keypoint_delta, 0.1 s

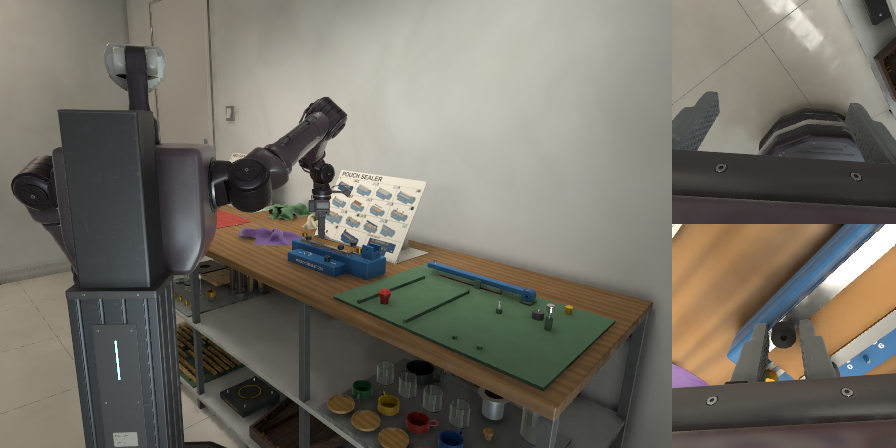R -43 393 1500, 0 100 0, 10 0 -99, 26. L -639 589 1470, 0 100 0, 100 0 7, 110. Base. Camera 1237, 0 23 97, 100 -2 0

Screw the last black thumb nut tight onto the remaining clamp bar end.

R500499500503501475497501526 L500500500500500500500500500
